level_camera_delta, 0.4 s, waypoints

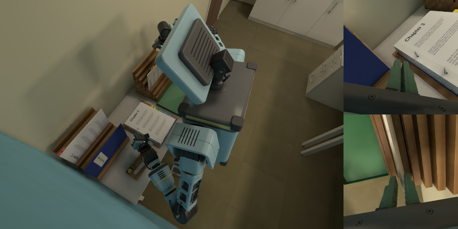R -11 854 940, -1 100 1, -88 -2 48, 14. L -164 1007 398, -49 44 76, 80 57 19, 4. Base. Camera 1126, 5 87 48, 100 -6 0

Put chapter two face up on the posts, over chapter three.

R496526491500500500500 L500500500500500500503 B500500500
